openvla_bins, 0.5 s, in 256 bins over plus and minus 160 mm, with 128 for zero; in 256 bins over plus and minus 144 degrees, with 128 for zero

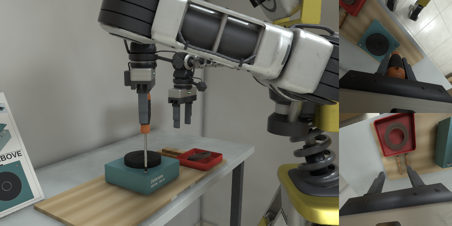R 45 33 1045, -1 98 20, -56 16 -81, 60. L -62 9 745, 0 98 19, -3 19 -98, 33. Base. Camera 368, 0 -98 -19

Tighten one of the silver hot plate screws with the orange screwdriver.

128 128 128 128 128 128 140 129 128 129 128 182 139 53 128 128 128
